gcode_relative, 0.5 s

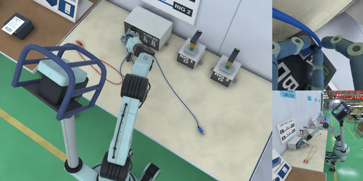R 618 392 47, 42 82 -39, -12 48 87, 18, tips 0 -20 145, 13 8 146, -13 8 147. Base. Camera -175 -239 1355, 37 26 -89, 56 -83 -2

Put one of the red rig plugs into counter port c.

G91 G1 X0.0 Y0.0 Z0.3 A0.0 B0.0 C0.0 S18.9
M100 (thumb) 0.0 2.2 1.8
M100 (middle) 7.8 -1.8 -3.0
